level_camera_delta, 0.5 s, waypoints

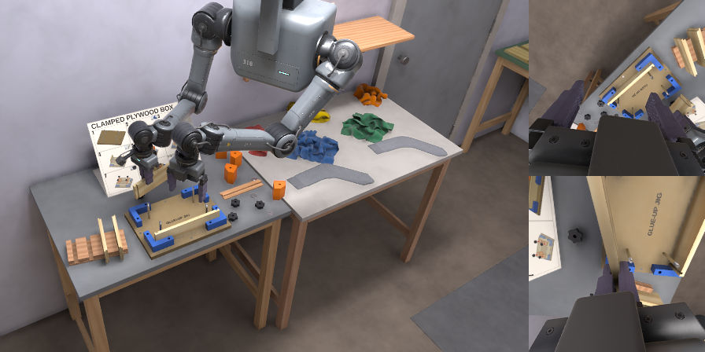R -324 1236 1410, 4 100 3, 77 -1 -64, 11. L -149 1068 1173, -1 100 0, -91 0 41, 94. Base. Camera 1420, 5 64 76, 100 -8 0

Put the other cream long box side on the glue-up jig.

R507562499502533500489 L500501500 B500500500
